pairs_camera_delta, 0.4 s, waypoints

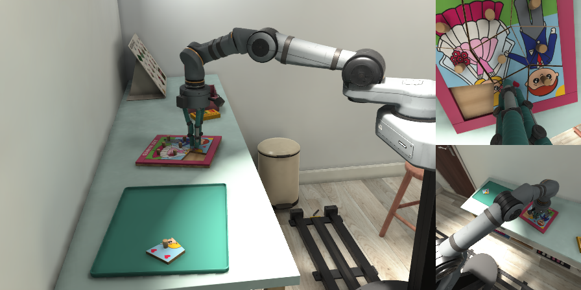R -76 -8 1538, -1 91 41, -32 -39 87, 11. Base. Camera 614, -5 -92 -38

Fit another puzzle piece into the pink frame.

position x=+0 y=+2 z=+2 rotation rx=+0.0 ry=+0.0 rz=+0.0 grip=-11
